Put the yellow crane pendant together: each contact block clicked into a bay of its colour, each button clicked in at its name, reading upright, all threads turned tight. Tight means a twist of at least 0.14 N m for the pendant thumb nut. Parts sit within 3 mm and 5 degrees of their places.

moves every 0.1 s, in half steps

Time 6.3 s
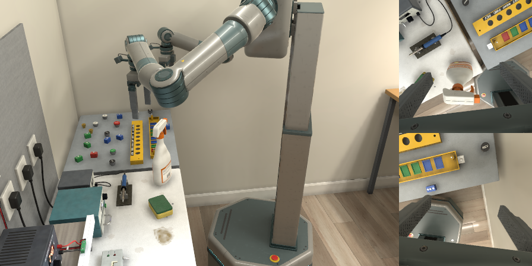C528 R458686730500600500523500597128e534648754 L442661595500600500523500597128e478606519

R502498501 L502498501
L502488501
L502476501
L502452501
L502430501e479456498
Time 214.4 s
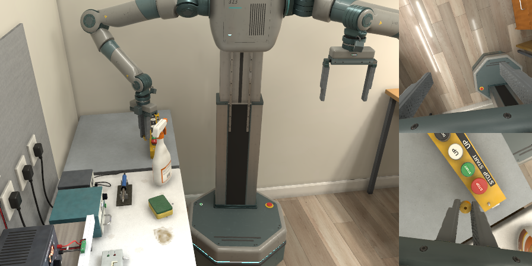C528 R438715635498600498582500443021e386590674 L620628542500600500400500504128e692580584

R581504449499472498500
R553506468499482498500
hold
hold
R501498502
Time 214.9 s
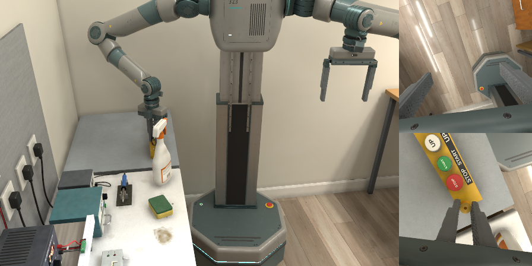C528 R447716629500600498588499452021e391604676 L621628542500600500400500504128e692580584

hold
hold
R496508495501500502500
R493518492
R493522492
R497518497
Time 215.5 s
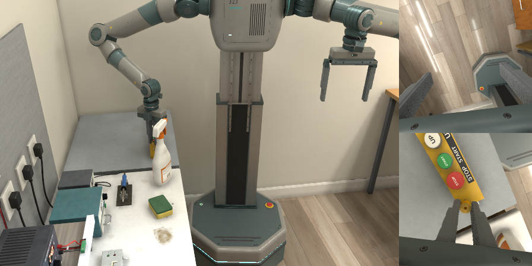C528 R446718628499600498588500452021e392606676 L621629542500600500400500504128e692580584

R500514500
R501514502
R501514502
R501514502
hold
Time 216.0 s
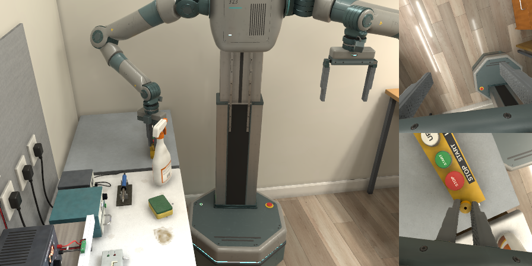C528 R446722628499600498588500452021e393609677 L620628542500600500400500504128e692580584

R501504502
hold
hold
R501502502498544499504e514514525
R501502502498586499500
R501502502497620497500e541542569
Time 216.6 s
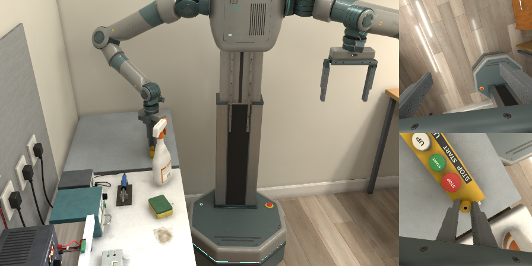C528 R446722627499600498576499435021e395610680 L620629542500600500400500504128e692579584

R501502502497630497500
R501502502497634497500
R501502502497634497500e576562586
R501502502497632497500
R501502502497632497500e601572587
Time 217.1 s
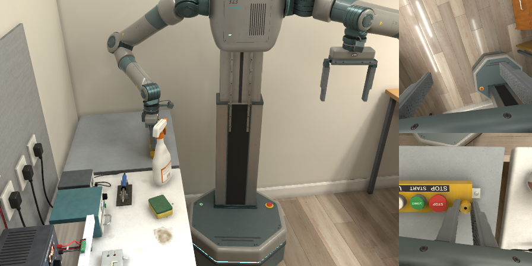C528 R446722627498600498490498401021e408622697 L621628542500600500400500504128e692579584

R501502502497632497500
R501502502497634497500
R501502502497634497500e633580561
R501502502497634497500
R501502502497632497500
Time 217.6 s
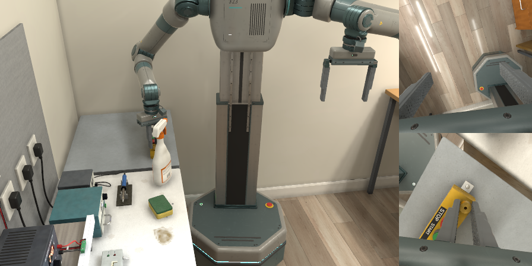C528 R446722627499600498411498454021e433638711 L621629542500600500400500504128e692580584

R501502502497632497500
R501502502497632497500e656574506
R501502502497634497500
R501502502497634497500
R501502502497634497500
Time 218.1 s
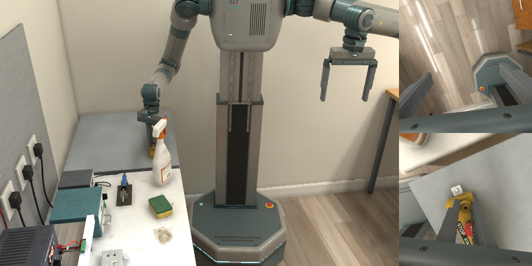C528 R446722627498600498412500548021e466653712 L621629542500600500400500504128e692580584

R501502502496634495500
R501502502496632495500
R501502502496632495500
R499502502496632495500
R501502502496634495500e605526419
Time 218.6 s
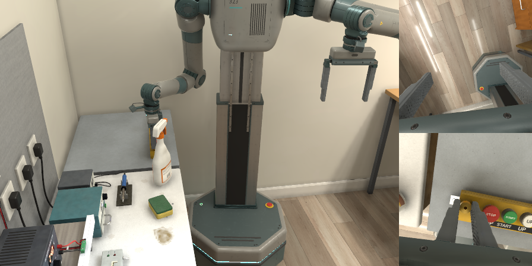C528 R446722627498600498491502600021e495663698 L621629542500600500400500504128e692580584

R501502502497634497500e566514447
R501502504497634497500e530504474
R501502502497632497500e505500496
R501502502496632495500e504500499
R501502502497632497500e503500497
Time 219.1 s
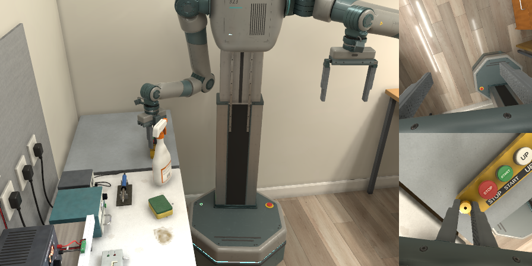C528 R446722627498600498578502563021e503665691 L621629542500600500400500504128e692579584

R501502502497634497500e505500496
R501502502499634496500e497500503
R501502502497632497500e500500500
R501502502497624497500e497500503
R501502502497590497500e499500502
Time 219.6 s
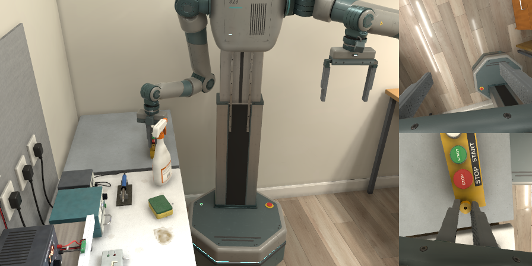C528 R446722627498600498596501471021e504665691 L621629542500600500400500504128e692580584

hold
hold
hold
hold
R501502502499500498510
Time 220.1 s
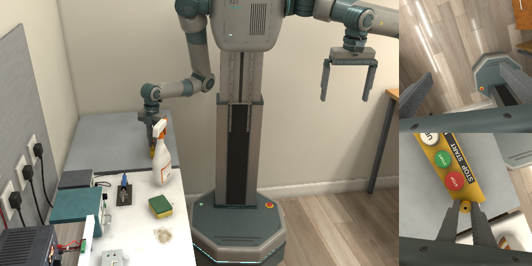C528 R446722627498600498588500452021e503665692 L621629542500600500400500504128e692580584

R501502502499500498508
hold
hold
R497498503500494500500
R497498503501456502500
R496500501501412502500e417480564
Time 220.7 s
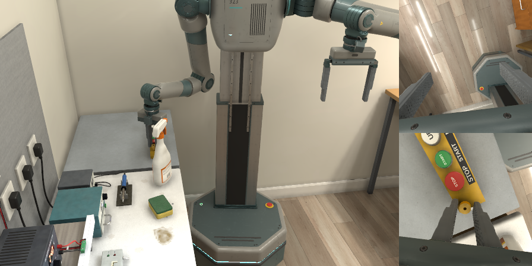C528 R446723627499600498591500458029e502665693 L621629542500600500400500504128e692580584

R499500502501378504500
R499500502501366502500e360460583
R501500502501362502500
R499500502502362501500e342446559
R501500502502362501500
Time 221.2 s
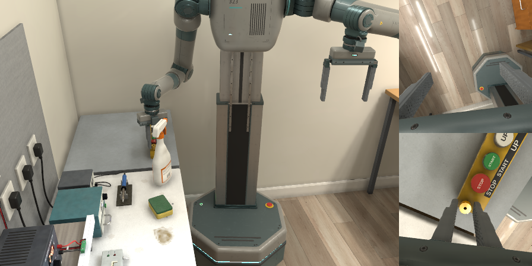C528 R446723627498600498586503550029e474657709 L621629542500600500400500504128e692580584

R501500502502362501500
R501500502500362500500e338428515
R501498502501362502500
R499498502501364502500
R501498502502364501500
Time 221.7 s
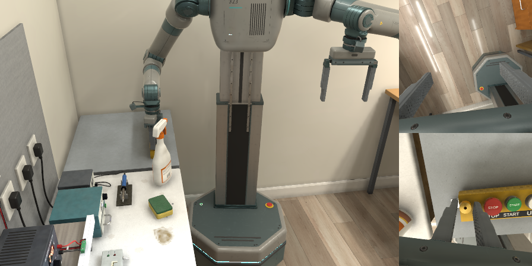C528 R446723627498600498511503599029e440642713 L621629542500600500400500504128e692580584

R500498500502364501500e354418450
R501500502502364501500
R499500502502364501500
R501500502502364501500
R501498502501362502500
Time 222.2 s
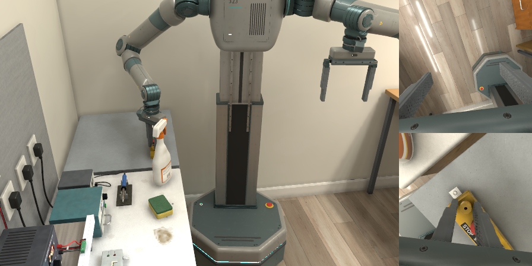C528 R446723627498600498415500553029e412625700 L620629542500600500400500504128e692579584

R501498502501362502500
R501496502501364502500
R501498502503364503500
R501498502503364503500
R499498502503364503500
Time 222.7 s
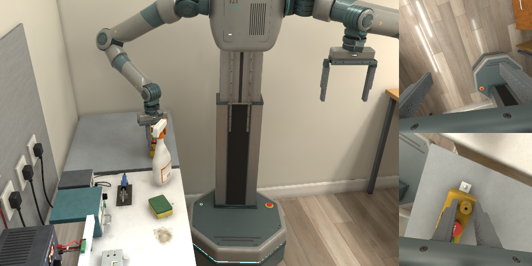C528 R446723627498600497411497454029e396612681 L620629542500600500400500504128e692579584

R499498502502364501500
R501498502502364501500
R501498502501362502500
R501498502501362504500
R501498502501362504500
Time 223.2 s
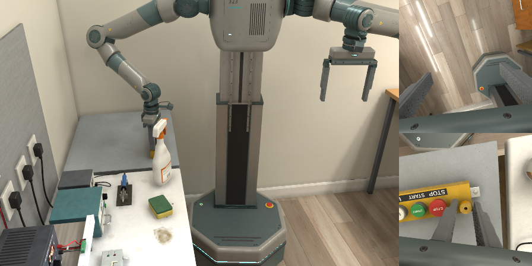C528 R446723628499600497494497400029e391605669 L620628542500600500400500504128e692579584

R501498502501372504500
R501498502501410502500
R501498502500452500494
hold
R501498502500498500494
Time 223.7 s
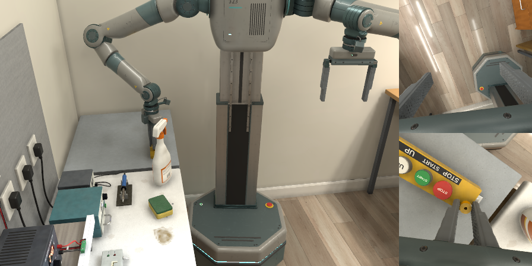C528 R446723627499600497552498415023e389603665 L620629542500600500400500504128e692579584

hold
R501500502500502500494
hold
R501500502500508500500
R501500502500544500500
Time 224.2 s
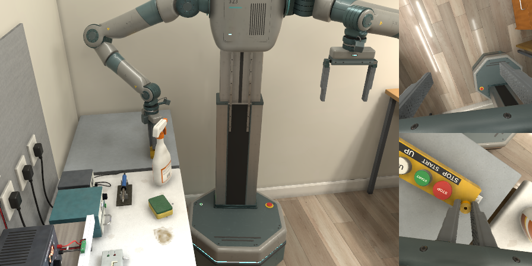C528 R446723627499600497550498413020e389603665 L621629542500600500400500504128e692579584

R501500502499588498500
R501500502499620496500e510516535
R501500502499632496500
R501500502497634497500
R501500502497634497500
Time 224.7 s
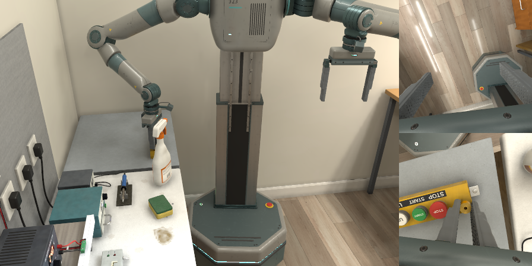C528 R446723627499600498464498407020e391607671 L620628542500600500400500504128e692579584

R501500502497634497500
R501500502497634497500
R501500502497634497500
R501500502497634497500e543542575
R501500502497634497500
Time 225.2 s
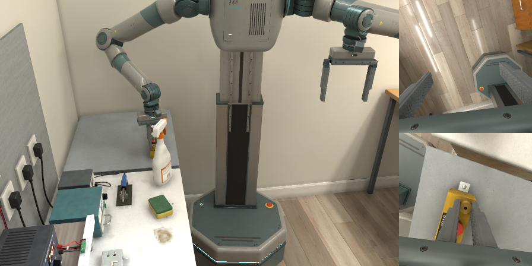C528 R446723628499600498402498480020e397613683 L620628542500600500400500504128e692579584

R501500502497634497500
R501500502497634497500
R501500502497634497500
R501500502497636497500
R501500502496634495500
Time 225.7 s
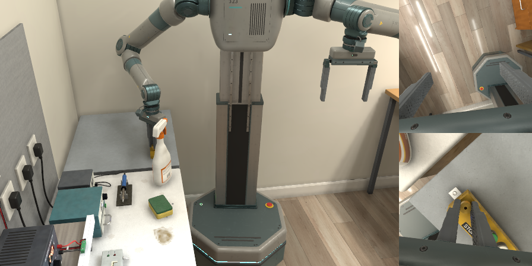C528 R446723627498600498431500572020e414626702 L621629542500600500400500504128e692579584

R501500502496634495500
R501500502496634495500
R501500502497634497500e639578540
R501500502497634497500
R501500502497634497500
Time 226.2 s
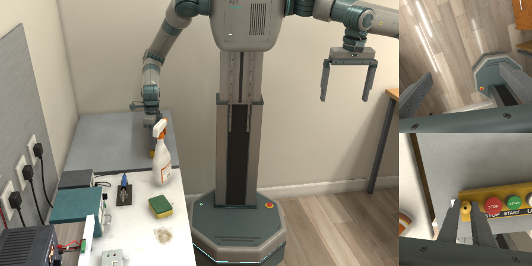C528 R446723627499600498524502597020e443643713 L621629542500600500400500504128e692579584

R501500502497634497500e652570499
R499500502497634497500
R499500502497634497500
R499500502497634497500e651556453
R499500502498626499500
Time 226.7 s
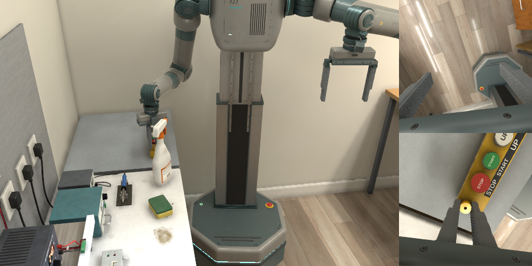C528 R446723627499600498595502531020e476657709 L621629542500600500400500504128e692579584

R501500502499588498500
R501500504499546498500
hold
hold
R501500504500498500500
hold
